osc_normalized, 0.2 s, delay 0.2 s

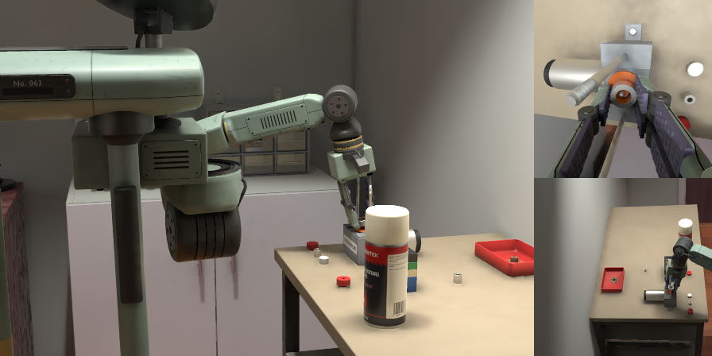R 591 245 93, 21 0 -98, -98 -1 -21, 26. Base. Camera 93 -1206 486, 20 96 -20, 98 -20 -1

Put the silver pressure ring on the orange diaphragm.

[0.006, 0.000, -0.023, 0.001, 0.130, 0.000, 0.98, 0.000, 0.000, 0.000]
